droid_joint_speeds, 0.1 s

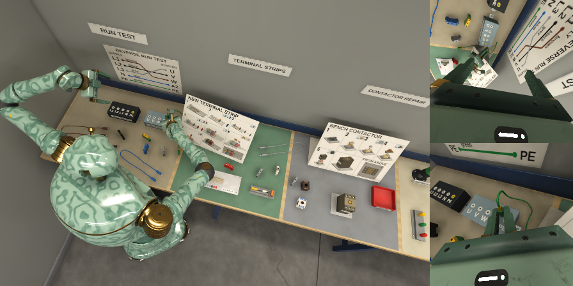R joints 72 6 -94 78 -150 33 -151, 533 160 117, 45 69 -57, 84 -55 0, 12. L joints 30 105 8 133 -98 88 -41, 363 333 426, 54 -16 -83, 75 53 39, 110. Torso joints 394. Base. Camera 44 -457 1415, 36 21 -91, 58 -82 4

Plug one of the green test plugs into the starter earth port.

[-0.07, -0.04, -0.02, -0.11, -0.01, -0.09, -0.01, 1.00, 0.01, -0.01, -0.01, 0.00, 0.00, 0.00, -0.01, 0.00, 0.000, 0.000, 0.000, 0.00]
